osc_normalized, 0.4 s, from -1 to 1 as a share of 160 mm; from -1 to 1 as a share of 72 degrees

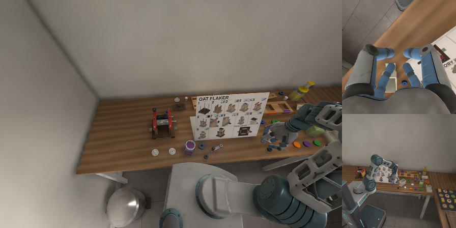R 379 -322 107, 0 1 -100, 95 30 0, 36, tips 0 -28 157, 27 0 157, 0 28 157, -28 0 157. Base. Head 10 55. Camera 11 175 767, 56 10 -82, 17 -98 0

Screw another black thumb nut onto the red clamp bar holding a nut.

[-0.039, -0.358, -0.287, -0.001, 0.005, 0.149, 0.55, 0.000, 0.000, 0.000, 0.000, 0.000, 0.000, 0.000, 0.000, 0.000, 0.000, 0.000, 0.000, 0.000, 0.000, 0.000, 0.000, 0.000]
